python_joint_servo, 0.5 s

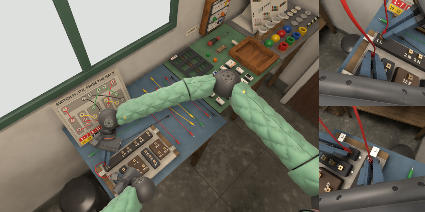R joints 91 13 -100 82 -51 63 -71, 757 218 66, -38 50 -77, 80 60 0, 7. L joints 108 49 -124 135 -141 82 113, 673 222 65, 68 21 -71, 29 -96 0, 7. Torso joints 582. Base. Camera 394 245 1028, 38 -35 -86, -66 -75 2
right.servo_j([1.590, 0.234, -1.741, 1.423, -0.883, 1.107, -1.244])
right.gripper.move(0.007)
left.servo_j([1.892, 0.856, -2.160, 2.362, -2.454, 1.429, 1.980])
left.gripper.move(0.007)
torso.move(0.582)
base.move(0.000, 0.000, 0.000)

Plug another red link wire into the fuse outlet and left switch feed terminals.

right.servo_j([1.593, 0.238, -1.738, 1.421, -0.878, 1.118, -1.245])
right.gripper.move(0.017)
left.servo_j([1.898, 0.855, -2.154, 2.371, -2.444, 1.439, 1.981])
left.gripper.move(0.017)
